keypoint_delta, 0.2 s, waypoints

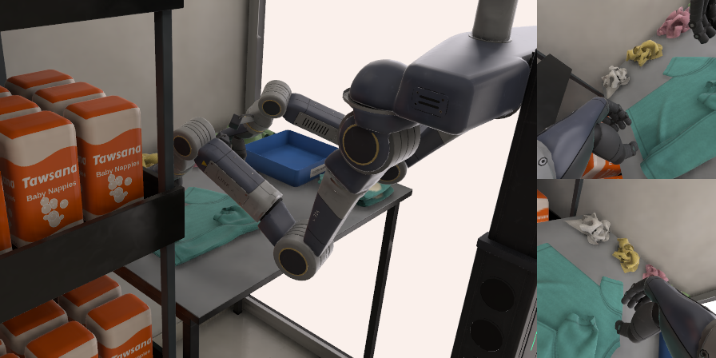R -59 644 1383, -1 100 0, -77 -1 64, 31, tips 15 24 125, 22 70 126, 4 70 125, -12 70 122, -27 72 109. L -192 655 1177, -1 100 0, 71 1 -70, 31, tips 15 -24 124, 21 -70 125, 4 -69 125, -12 -70 122, -28 -72 109. Base. Camera 1560, 2 44 90, 100 -6 0

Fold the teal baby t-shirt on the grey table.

R496503504505501496498501502t500500500i500500500m500500500r500499500l500499500 L496503504504500496498501502t500500500i500500500m500500500r500500500l500500500 B534500499
